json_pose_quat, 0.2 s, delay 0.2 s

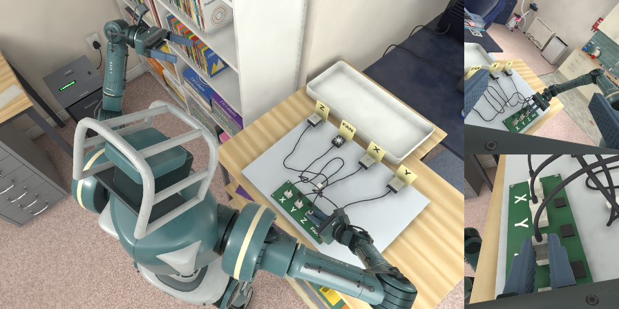R 311 -326 53, 35 78 -51, 91 -41 1, 15. L 467 183 521, 8 -99 -12, -92 -12 37, 110. Base. Camera -135 -317 1236, 41 26 -87, 41 -91 -8
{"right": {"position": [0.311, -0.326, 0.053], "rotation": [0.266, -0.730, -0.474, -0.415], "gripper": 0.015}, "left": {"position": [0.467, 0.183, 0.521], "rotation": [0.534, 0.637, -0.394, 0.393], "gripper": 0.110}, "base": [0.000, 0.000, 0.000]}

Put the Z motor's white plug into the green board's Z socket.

{"right": {"position": [0.312, -0.327, 0.054], "rotation": [0.267, -0.728, -0.475, -0.416], "gripper": 0.030}}
